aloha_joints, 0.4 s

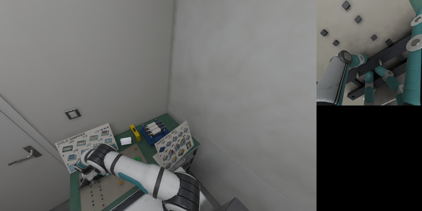R joints -37 80 60 0 40 42, 581 387 29, 0 0 -100, 100 -10 0, 24, tips 0 -20 147, 109 -35 132, 12 16 147, -12 16 146, -111 -36 131. Torso joints 872. Base. Camera 16 142 1033, 67 -44 -60, -55 -83 0
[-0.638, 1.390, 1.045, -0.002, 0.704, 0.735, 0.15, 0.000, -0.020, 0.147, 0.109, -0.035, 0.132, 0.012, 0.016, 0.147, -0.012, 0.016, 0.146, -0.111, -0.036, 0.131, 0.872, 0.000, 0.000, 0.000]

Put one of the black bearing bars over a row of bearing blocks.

[-0.638, 1.390, 1.045, -0.002, 0.704, 0.735, 0.03, 0.000, -0.007, 0.140, 0.106, -0.034, 0.135, 0.006, 0.007, 0.141, -0.006, 0.007, 0.141, -0.106, -0.034, 0.135, 0.872, 0.000, 0.000, 0.000]
